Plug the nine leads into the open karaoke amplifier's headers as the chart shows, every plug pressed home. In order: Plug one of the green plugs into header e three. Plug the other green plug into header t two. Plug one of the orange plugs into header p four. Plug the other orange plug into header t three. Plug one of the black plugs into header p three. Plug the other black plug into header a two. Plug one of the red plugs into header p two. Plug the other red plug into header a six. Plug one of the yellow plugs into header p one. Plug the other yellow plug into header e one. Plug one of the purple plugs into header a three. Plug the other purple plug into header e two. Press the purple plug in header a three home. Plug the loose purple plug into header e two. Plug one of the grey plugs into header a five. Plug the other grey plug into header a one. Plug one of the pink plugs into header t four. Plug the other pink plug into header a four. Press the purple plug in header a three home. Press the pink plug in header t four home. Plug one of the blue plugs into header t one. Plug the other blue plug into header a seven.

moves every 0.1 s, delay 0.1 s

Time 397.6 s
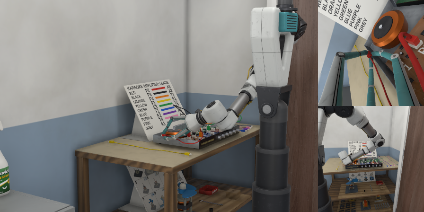C509 R511622783427548549540588473008t500483698i506504699m495504699e626550800

R500483498i489493495m511493495
R501483499t500508498i490494496
R501485499t500506498i493496497m507496497
R501489499
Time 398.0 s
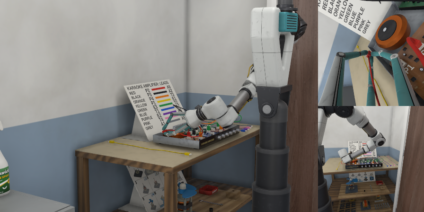C509 R511617783427548549540588473005t500483699i505502698m497502699e626548801

hold
Ri492496497
hold
hold
hold
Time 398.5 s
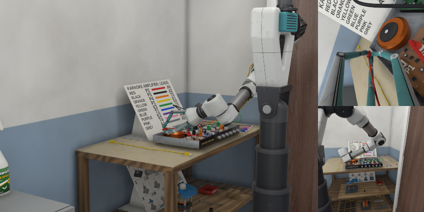C509 R511616783427548549540588473005t500483699i505502699m496502699e627547802

R500499499
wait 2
R500487500498500499500t500510497i487493494m513492494
R499475502494502498500t500516494i480489490m520488490
R498463506486505496500t500516494i479489490
R498458509478508493500t500516495m520488490e508464519
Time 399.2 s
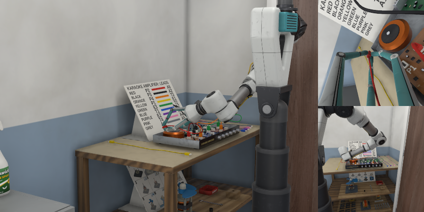C509 R511612783428551548541586470004t500484698i504502698m497502699e627546803

R498455512472511491500
R500454515468513489500
R503455518467516489500t500517494i478488489m522487488
R505457521467519490500t500519493i475486487m525485487
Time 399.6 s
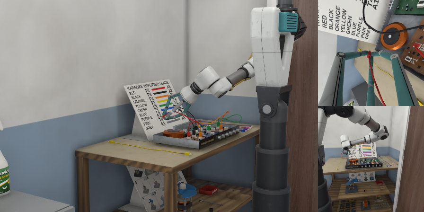C509 R511599788439570537542568440004t500484698i504502698m497502699e629534809

R507460524469522491500t500517494i478487489m522487488
R509463528470524491500t500519494i476486488m524486487
R512466531472526491500t500517494i478487489m522487488
R514469534473527491500t500516495m521487489
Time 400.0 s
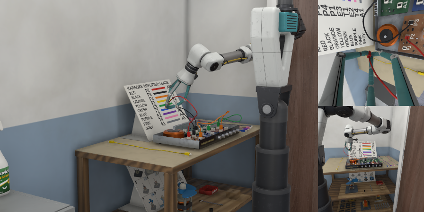C509 R515588796454586523529539413003t500485698i504502698m497502699e632521813

R517474538475529491500t500515495i480489490m520488490
R519480542477530492500
R522488547479532493500
R525496551482533494500
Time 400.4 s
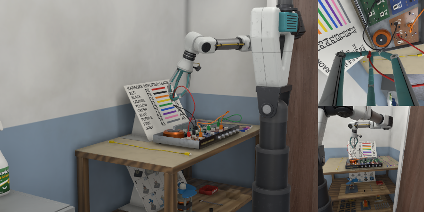C509 R521581808467594510500511401004t500485698i504502698m497502699e635513814

R527507554484533495500e519493500
R528517554486532496500e517495500
R525533545489529497500e513502499
R521547534492525498500
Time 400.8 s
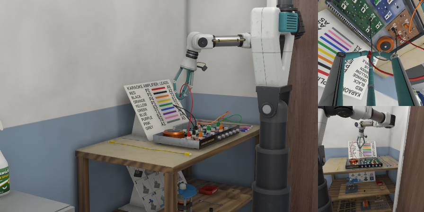C509 R530584825474596503464493407004t500485698i504502698m497502699e640511815

R514560517495518499500
R508566505497512500500
R503562498
R501555496500503500500
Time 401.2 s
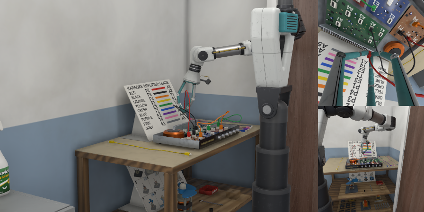C509 R535603831476597501446488417004t500485698i504502698m497502699e642515814

R501542497
R501530498
R500517498
hold
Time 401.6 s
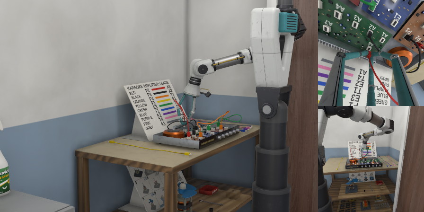C509 R535617831476597502445488418004t500485698i504502698m497502699e640521813

hold
hold
hold
hold
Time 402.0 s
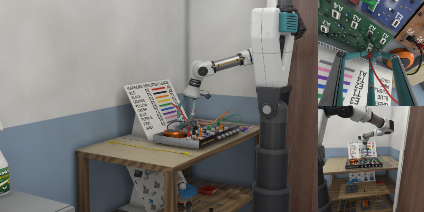C509 R535618831476597502445488418004t500485698i504502698m497502699e640522812

hold
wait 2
R502500500499501500500t500518494i476486488m524486488
R503501501498502500500t500519493i476486487m524485487
R503502501
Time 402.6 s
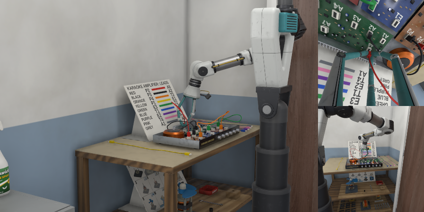C509 R535618831476597502444487418003t500485698i504502698m497502699e640522812

R502503500i475486487
R500504499
R500506499
R500507499t500520493i474485486m526484485
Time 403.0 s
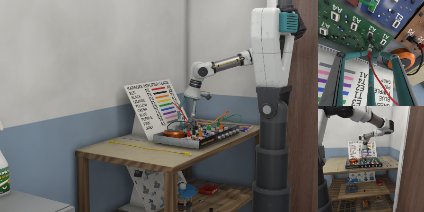C509 R535619831476597501443486419003t500485698i504502698m497502699e640522812

R501508499t500523492i471483484m530482483
R501509499t500525490i467481481m533480480
R501510498t500527489i466480479m534479478
R501510498
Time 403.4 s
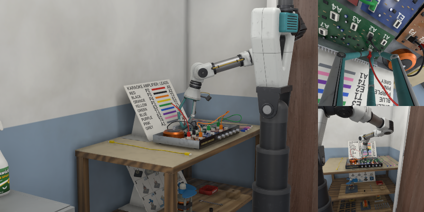C509 R535621832475597501443486419003t500486697i504503698m497503699e639523812

R501510498t500525490m534479479
hold
hold
hold
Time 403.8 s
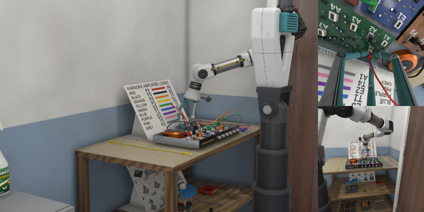C509 R535622832475597501443486419003t500487697i503503698m497503699e639524812

R501503498t500522492i470481483m531481482
R501500498t500518494i474484486m526483485
R502499498t500514496i482488491m519488490
R502497498t500505500i498497498m502497497
R503494498t500498502i509504501m491504500
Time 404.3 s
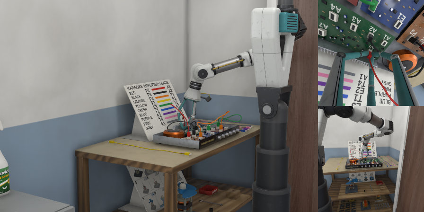C509 R535622831475597501443486419003t500486697i504503698m497503699e639524812

R503489498i510504501m491504501
R503482497t500494501i513505501m487505501
R503476497t500497501i506502501m493502501
R504471498t500494500i507503500m493504500
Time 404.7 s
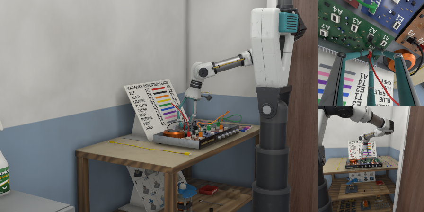C509 R536619831476597501443486419020t500483699i514508699m486508699e641522812

R504468499t500495500i505503500m496503500e507485503
R505465499
R505463498
R503459498
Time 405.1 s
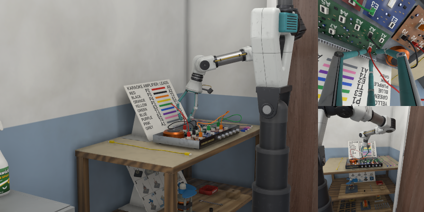C509 R538610831476597501443486419035t500476700i521512699m480512700e643518813

R502455498
R501451499
R500450498
R500463498
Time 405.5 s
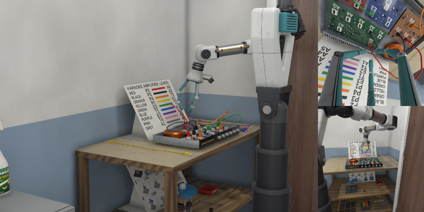C509 R538596831475597501443486419036t500476700i521512699m479512700e646513814

R500479498
R500492498
hold
hold
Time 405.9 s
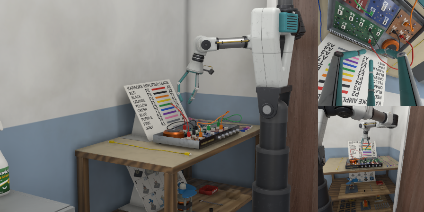C509 R538587831475597501443486419036t500476700i521512699m479512700e646511814

R502480493500502499500t500503500i498499500m502498500
R503464486499505498500t500505500i496497500m504497500
R505459468497512497500
R508469450495519495500t500504499i496497499m505498499e502489501
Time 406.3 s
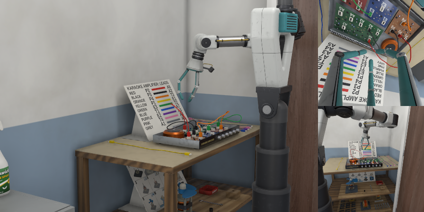C509 R539583830476597501442486420031t500479700i519511699m481511700e647510814

R510485436494524494500t500506498i493496498m507496498
R509495430493527493500t500499500i499500500m500500501
R507503428494528493500t500498501m498501501
R505507428494529493500t500497501
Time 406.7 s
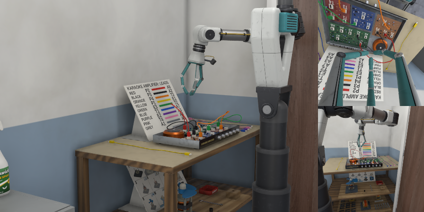C509 R541576813482598500424486437018t500484698i513507698m487507699e646507814

R503511429494529493500
R502514429495529493500
R501517430495529492500
R500520430496529492500e461516497
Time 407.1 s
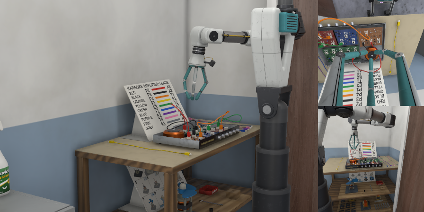C509 R543579790489599499407489465024t500481699i516509699m484509700e639511815

R498523431497529492500
R496526433497529492500
R493530435498529493500
R490534438498528493500
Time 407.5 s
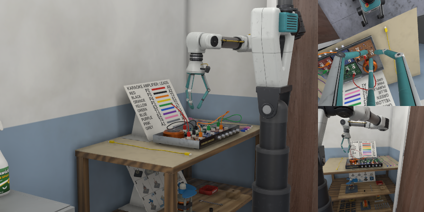C509 R542587768497600497400497497024t500481699i516509699m484509700e624517814

R487540442499527493500
R484544445500526493500
R484548450500525493500
R484551454501523494500e465535473
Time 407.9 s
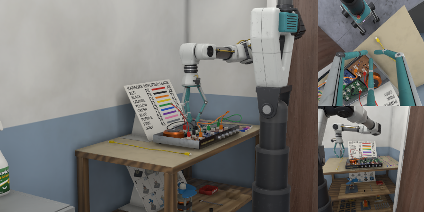C509 R539599749505600496404506528024t500481699i516509699m484509700e607528807

R488550465501517496500
R492546476501511498500
R496537488
R499528494500503500500
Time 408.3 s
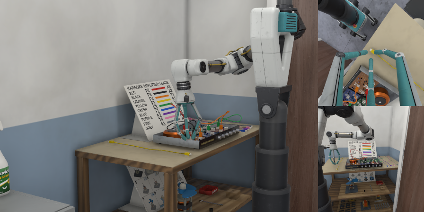C509 R534615736510599495413511547024t500481699i516509699m484509700e597539799

R500516498
hold
hold
R501500499
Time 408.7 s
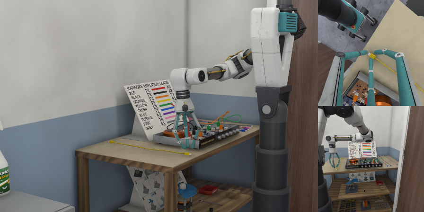C509 R534623735510599495414511550024t500481699i516509699m484509700e597543797

hold
hold
hold
R498503503500501499500m501499500
R497508508499503498500t500501500m501500500
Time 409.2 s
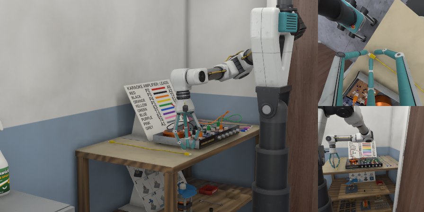C509 R534623735510599495414511550024t500481699i516509699m484509700e597543797

R495512512499505497500
R496513513499505497500
R497513509
R498512504
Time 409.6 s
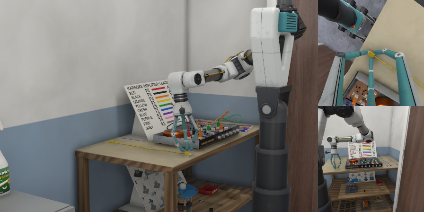C509 R533627739513599493417515554023t500482699i516509699m485509700e597543797

R499510500m499500500
R500508499
hold
hold
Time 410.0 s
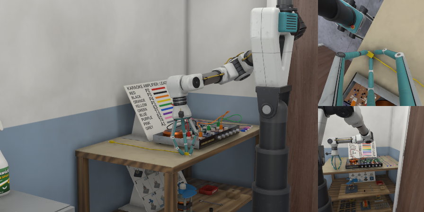C509 R532630740513599493417515554024t500481699i516509699m484509700e598545796

hold
Rt500501500i498499500m503499500
Rt500501500i496498500m504498500
Rt500501500m505497500
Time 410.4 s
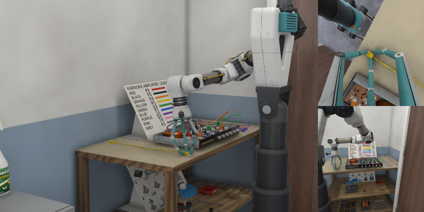C509 R532631740513599493417515554023t500481700i515509699m485509700e598545796

Ri496498500
Rt500505499i497498499m505497498
hold
hold
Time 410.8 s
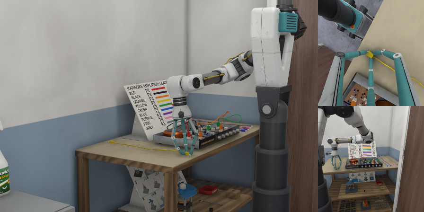C509 R532631740513599493417515554019t500481700i511507699m487507700e598545796

hold
R500497499t500509497i493496497m508496497
R500494499t500511496i491495496m510494496
R500490499i490494496m511494496
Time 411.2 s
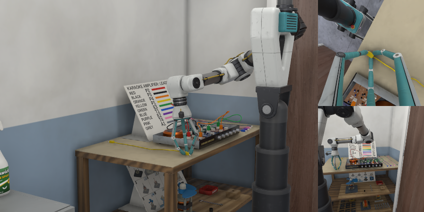C509 R533631740513599493417515554016t500484699i511506698m488507699e598545796

R500487499t500506499m512494496
R500485499t500502500i489497497m512496496
R500485499
R500488498
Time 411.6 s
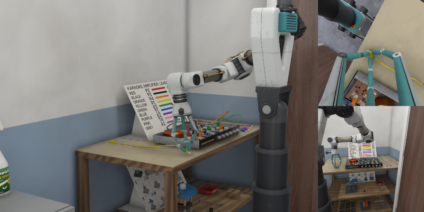C509 R532627740513599493417515554010t500490697i511503698m489504698e598544797

Ri488498496m512497496
hold
Rm512498496
hold
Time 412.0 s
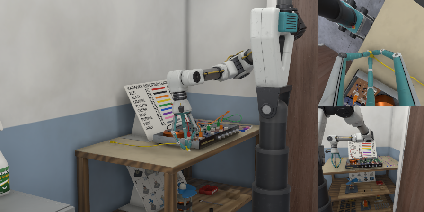C509 R532625740513599493417515554010t500490697i511503698m489504698e597543797

Ri488499496
R504496496500499500500
R509490491500497500500e502494504
R518485482499493500500
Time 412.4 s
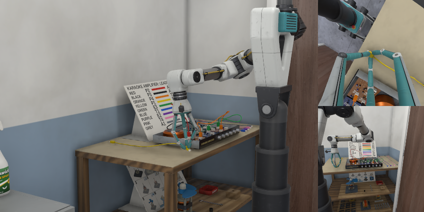C509 R533624739513599493417515554010t500491697i511504698m489504698e597543797

R528482472498489501500i487499496
R534481466497481501500m513498496
R537480464496472502500
R532480468496464502500
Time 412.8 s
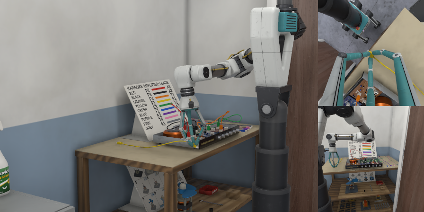C509 R541619731513599492410515541010t500491697i511504698m489505699e599541798

R524480475495460502500
R515481484495458503500e494485506
R509483492494457503500t500500501e495482507
R503485498495457503500m514498496
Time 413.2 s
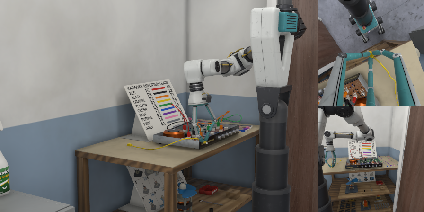C509 R549613724513599493401512497010t500491697i511504698m489505699e597539799

R500487503495457503500
R497489506495457503500
R494490510496457504500t500500499
R492491513497457505500m514498495
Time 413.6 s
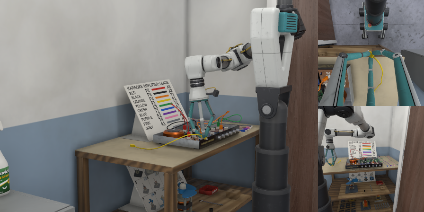C509 R549609725512599493413507451010t500491698i511504698m489505699e596533801

R490492517498457506500
R489493521499457506500t500499500
R488494525500457506500m513499496
R487496527501457506500e512480512
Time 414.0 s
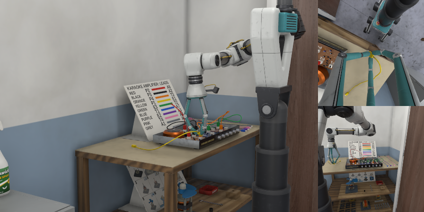C509 R545607731508600496446501416010t500490697i511504698m489505699e597528804

R485496530502457507500e513480511
R484498532504458508500e515481511
R483499534506458509500t500500501m514499496
R482500536508459510500
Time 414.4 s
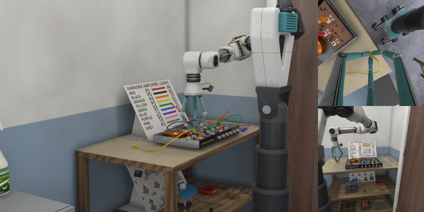C509 R540606742501600501491501400010t500490697i511504698m489505699e600522807

R481502537510459511500i487499496
R479503540513461512500
R478505541516462513500
R476507542519464514500
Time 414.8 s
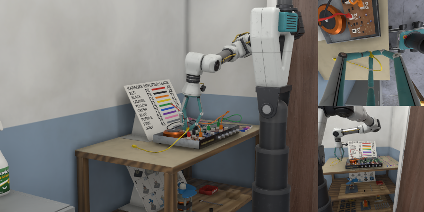C509 R533607755487599510535514407010t500490698i511504698m489506699e606518810

R474509543521466514500
R470511544522469513500i487500496
R464513545522472512500
R462516540520477511500e504505500
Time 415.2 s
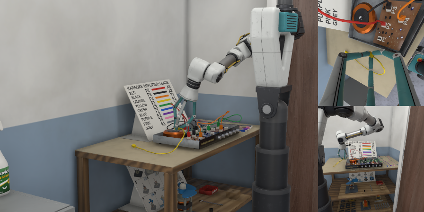C509 R523610771467592523562539432011t500490698i511505698m489506699e612518811

R465519533517483509500
R473520523512489507500m513498496
R484520512
R493516505m513497495
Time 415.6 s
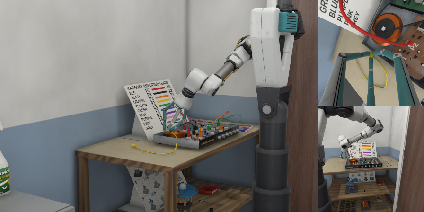C509 R511615783454583531569555453011t500490698i510505698m489506699e611521811

R498510501m514497495
R500504499
R500500499500500501500m513498496
hold
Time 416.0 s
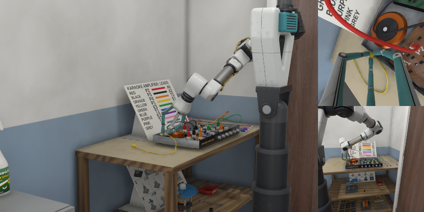C509 R510619784453582532569557455011t500490698i511505698m489506699e611523810

hold
hold
R500499498
Rm514498495
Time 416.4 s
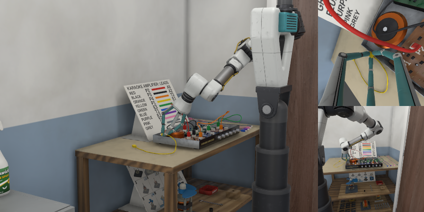C509 R510619784452582531568557454011t500490698i510505698m489506699e611523810

hold
hold
Rm513498496
hold
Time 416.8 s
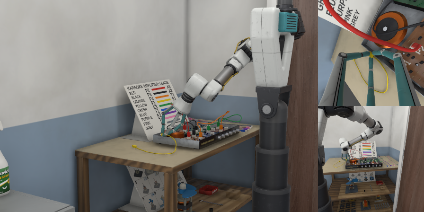C509 R510619784452582531568557454011t500490698i511505698m489506699e611523810

hold
hold
Rm514497495
Rt500498500i489500496m512498496
R501501499i491500498m510499497
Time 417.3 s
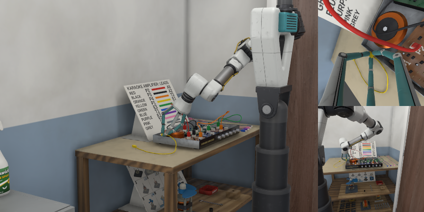C509 R510619784452582531568557454011t500490698i510505698m489506699e611523810

R502502500502500502500t500499500i495498498m507497497
R503504499503500505500i496498499m506497498
R503505498505500508500t500499500m505498498
R503506497507500511500i496500499m504499499
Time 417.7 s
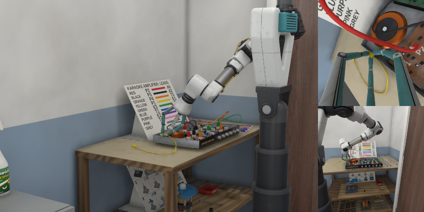C509 R510620784451581533567559455012t500488698i512504699m489505699e612525810

R503506497509500513500
R504507497510500514500t500499501m504500499
R504507497510500515500i497501499
R504508497510500515500
